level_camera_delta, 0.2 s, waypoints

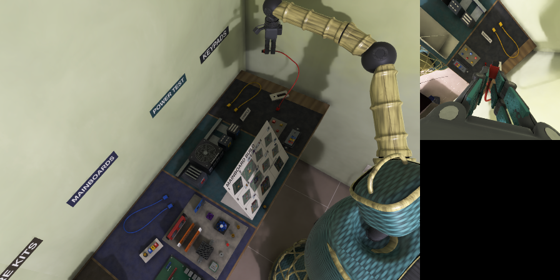R 182 1036 1158, 0 100 -1, 13 1 99, 16. Base. Camera 1513, -10 85 53, 99 11 0

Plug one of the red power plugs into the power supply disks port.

R488464502500500500484 B500500500
